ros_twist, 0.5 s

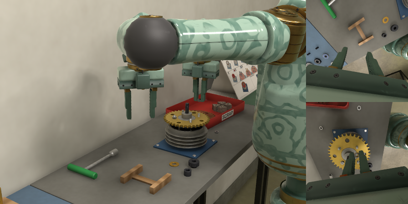R 359 -26 1006, 0 0 -100, -98 -19 0, 12. L 360 305 1051, 0 1 -100, -71 -70 0, 49. Base. Camera -196 1081 1402, 53 -79 -32, -83 -56 0

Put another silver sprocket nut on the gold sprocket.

right_twist: {linear: {x: 0.000, y: 0.002, z: -0.052}, angular: {x: 0.00, y: -0.01, z: 0.01}}
right_gripper: {position: 0.009}
left_twist: {linear: {x: 0.000, y: 0.000, z: 0.000}, angular: {x: 0.00, y: 0.00, z: 0.00}}
left_gripper: {position: 0.049}
cmd_vel: {linear: {x: 0.000, y: 0.000}, angular: {z: 0.000}}
